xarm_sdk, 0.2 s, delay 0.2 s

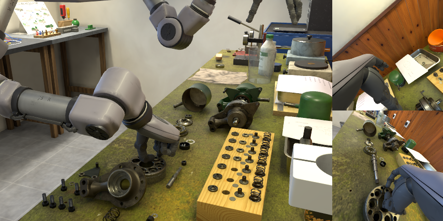R 350 -269 27, -9 5 -99, 59 81 -2, 2, tips 15 36 109, 22 62 110, 5 45 63, -12 43 56, -28 40 52. L 549 72 321, 0 0 -100, -100 0 0, 96, tips 15 12 123, 26 -105 124, 5 -106 125, -16 -106 122, -40 -102 103. Base. Camera 620 -889 405, -34 87 -35, 93 37 0
right.set_servo_cartesian([350.2, -269.2, 26.8, -179.1, -6.0, 144.0])
right.set_gripper_position(21)
right.move_thumb(15.0, 36.0, 108.8)
right.move_index(22.2, 62.1, 109.7)
right.move_middle(5.0, 44.7, 63.4)
right.move_ring(-11.8, 42.8, 56.3)
right.move_little(-27.7, 40.0, 51.6)
left.set_servo_cartesian([549.3, 72.1, 321.4, 179.9, -0.1, -90.0])
left.set_gripper_position(850)
left.move_thumb(15.0, 12.0, 123.1)
left.move_index(25.9, -105.4, 124.4)
left.move_middle(5.0, -106.2, 125.3)
left.move_ring(-16.1, -106.3, 121.7)
left.move_little(-39.7, -102.0, 103.2)
base.move(0.0, 0.0, 0.0)

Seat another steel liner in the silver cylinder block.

right.set_servo_cartesian([350.2, -268.8, 24.2, -178.7, -6.1, 144.1])
right.set_gripper_position(1)
right.move_thumb(14.1, 36.0, 108.8)
right.move_index(22.2, 61.1, 109.7)
right.move_middle(5.0, 44.7, 64.2)
right.move_ring(-11.6, 42.8, 56.2)
right.move_little(-27.5, 40.0, 51.6)
left.set_servo_cartesian([549.4, 72.0, 321.4, 179.9, -0.1, -90.0])
base.move(0.0, -0.1, 0.0)
